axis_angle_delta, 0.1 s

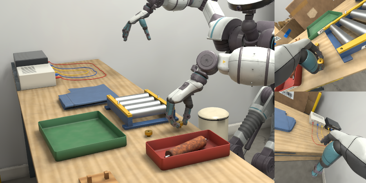R 362 -651 236, 0 0 -100, 71 -70 0, 119, tips 21 -14 152, 30 130 154, 6 130 155. L 801 141 35, 0 1 -100, -96 27 0, 19, tips 22 -38 153, 34 -78 155, 8 -76 154. Base. Camera 1782 1116 575, -60 -75 -29, -77 63 -4

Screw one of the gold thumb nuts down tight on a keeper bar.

right position: 0.0 0.0 0.0; thumb: 0.0 0.0 0.0
left position: -0.1 -0.4 4.3; rotation: -0.15 -0.02 0.99 0.2; gripper: 0.4; thumb: 0.2 -2.2 -0.7; index: -0.2 1.3 -0.4; middle: 0.0 1.0 -0.4
base: 0.0 0.0 0.0
